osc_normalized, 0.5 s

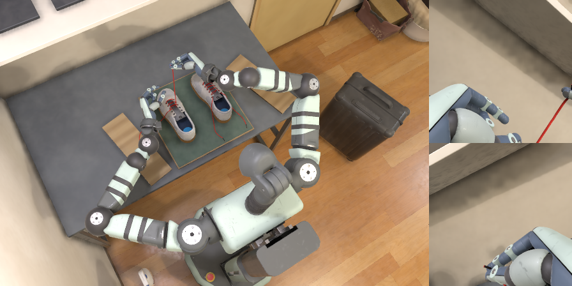R 593 -3 1170, 37 89 -26, 92 -38 0, 0, tips 11 36 105, 15 42 105, 5 37 55, -8 36 48. L 572 63 1087, 38 -92 0, -92 -38 -14, 8, tips 13 -25 104, 13 -54 105, 5 -36 63, -8 -34 56. Base. Camera -30 280 2260, 27 -23 -94, -51 -86 6

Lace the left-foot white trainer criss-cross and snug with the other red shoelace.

[0.000, -0.003, 0.000, 0.000, 0.000, 0.000, 1.00, 0.000, 0.000, 0.000, 0.000, 0.000, 0.000, 0.000, 0.000, 0.000, 0.000, 0.000, 0.000, 0.059, -0.198, 0.135, -0.238, 0.111, 0.175, 0.79, 0.000, 0.000, 0.000, 0.000, 0.000, 0.000, 0.000, 0.000, 0.000, 0.000, 0.000, 0.000, 0.000, 0.000, 0.000]
